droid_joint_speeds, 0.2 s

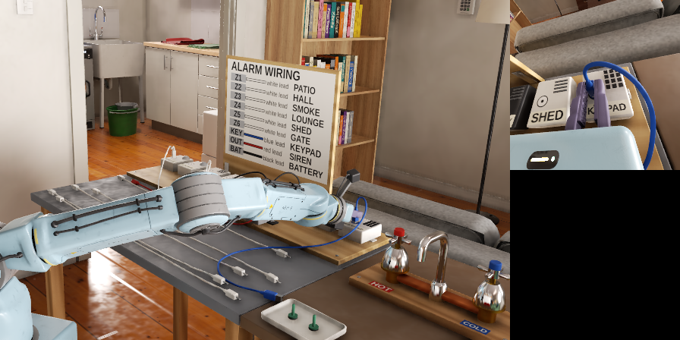R joints 76 70 58 63 -132 9 -107, 620 -616 851, 81 -49 -32, -51 -86 1, 11. Torso joints 357. Base. Camera -759 -726 1344, 93 25 -28, 27 -96 4

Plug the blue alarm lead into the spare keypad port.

[0.01, 0.14, 0.10, -0.03, -0.15, 0.05, -0.02, 1.00, -0.001, 0.000, 0.000, 0.00]
